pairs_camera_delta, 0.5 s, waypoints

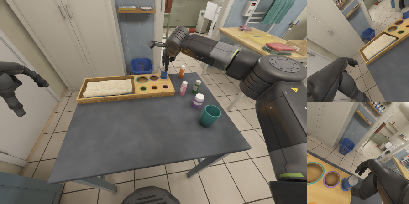R 70 -205 644, -3 59 80, -4 -80 59, 44, tips 14 17 124, 23 76 125, 6 76 126, -10 41 65, -22 39 59. L -359 -17 332, -3 67 74, 16 74 -66, 96, tips 15 12 123, 23 -105 124, 6 -106 126, -10 -40 66, -21 -39 60. Base. Head -9 37. Camera 447, 3 -67 -74

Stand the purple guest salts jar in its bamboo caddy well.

R: position x=+53 y=+28 z=-61 rotation rx=+0.1 ry=-0.3 rz=-0.4 grip=+12 thumb thumb_x=+1 thumb_y=-6 thumb_z=+0 index index_x=+0 index_y=+7 index_z=+0 middle middle_x=+0 middle_y=+7 middle_z=+0 ring ring_x=+0 ring_y=-1 ring_z=+1 little little_x=+0 little_y=+0 little_z=+0 | L: position x=+0 y=+0 z=+0 thumb thumb_x=+0 thumb_y=+0 thumb_z=+0 index index_x=+0 index_y=-1 index_z=+1 middle middle_x=+0 middle_y=+0 middle_z=+0 ring ring_x=+0 ring_y=+0 ring_z=+0 little little_x=+0 little_y=+0 little_z=+0 | base forward=+0 left=+0 turn_left=+0.0
